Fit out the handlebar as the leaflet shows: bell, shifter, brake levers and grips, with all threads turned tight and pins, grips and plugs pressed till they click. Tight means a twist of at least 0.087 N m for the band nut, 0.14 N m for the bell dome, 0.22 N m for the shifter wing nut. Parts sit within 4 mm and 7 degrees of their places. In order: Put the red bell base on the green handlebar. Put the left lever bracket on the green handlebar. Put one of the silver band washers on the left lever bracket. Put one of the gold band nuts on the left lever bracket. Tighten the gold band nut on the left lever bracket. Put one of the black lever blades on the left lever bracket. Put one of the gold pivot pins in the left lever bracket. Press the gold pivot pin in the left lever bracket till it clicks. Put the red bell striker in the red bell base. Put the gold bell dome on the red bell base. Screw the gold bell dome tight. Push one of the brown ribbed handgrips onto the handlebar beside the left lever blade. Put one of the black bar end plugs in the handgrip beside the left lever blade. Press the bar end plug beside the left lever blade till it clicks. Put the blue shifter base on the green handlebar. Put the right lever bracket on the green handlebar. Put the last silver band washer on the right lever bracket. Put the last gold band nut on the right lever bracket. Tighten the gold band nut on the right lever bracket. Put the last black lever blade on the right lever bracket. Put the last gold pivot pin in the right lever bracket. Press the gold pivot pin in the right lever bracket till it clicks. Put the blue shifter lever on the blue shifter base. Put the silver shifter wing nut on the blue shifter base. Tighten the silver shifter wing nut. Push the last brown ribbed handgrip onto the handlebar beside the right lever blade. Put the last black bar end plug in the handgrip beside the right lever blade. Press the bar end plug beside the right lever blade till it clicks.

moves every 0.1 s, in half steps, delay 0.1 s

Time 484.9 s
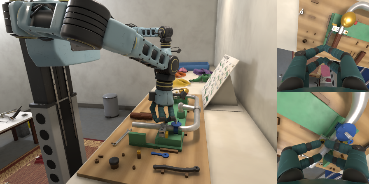C515 R517571398488599498523500403003t519491609i519510610m481509609r481491609e471485354 L541538510500600500494500400000t519507628i519498626m481496627r481506627e485477564

R498502504499506499500t500501499i500499499m500499499r500501499 Lt500490495i500514491m500514491r500485491
R498502504499518501500t500502498i500497497m500497497r500503497 Lt500497499i500505497m500505497r500494497
R498502510499548501500t500504496i500493494m500495495r500506495 Lt500503502i500495502m500496502r500504502
R498502515500582500500t500505496i500492494m500493494r500507494 Lt500504502i500495502m500496502r500505502
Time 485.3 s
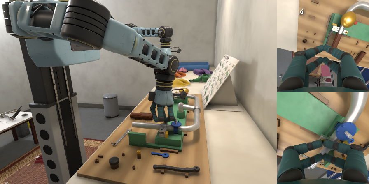C515 R517571398488599498518500402000t519492609i519508609m481507609r481494609e471485354 L541538510500600500494500400000t519508629i519496626m481495627r481506627e485477564

R499502520500614500500 Lr500504502
R505502523500638500500t500506496i500491494 Lt500493496i500510495m500510495r500490495
R507502523500650500500r500506496e489504485 Lt500480489i500527483m500527482r500473483
R513502520500656500500 Lt500473481i500535470m500535469r500464470
